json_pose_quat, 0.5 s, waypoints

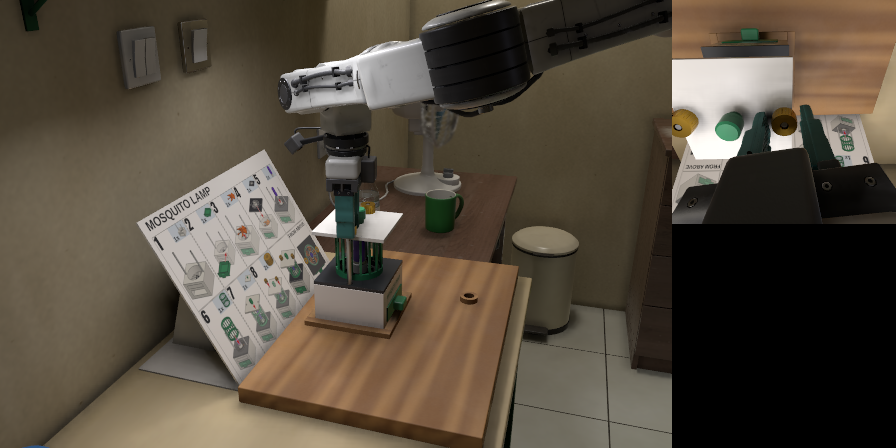R 787 -183 975, 0 0 -100, 25 97 0, 35. Base. Camera 857 765 1359, -5 -93 -37, -100 6 -3
{"arm": {"position": [0.787, -0.183, 0.975], "rotation": [0.001, 0.123, 0.992, 0.001], "gripper": 0.035}, "base": [0.000, 0.000, 0.000]}

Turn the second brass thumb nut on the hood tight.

{"arm": {"position": [0.787, -0.183, 0.976], "rotation": [0.000, -0.442, 0.897, 0.000]}}
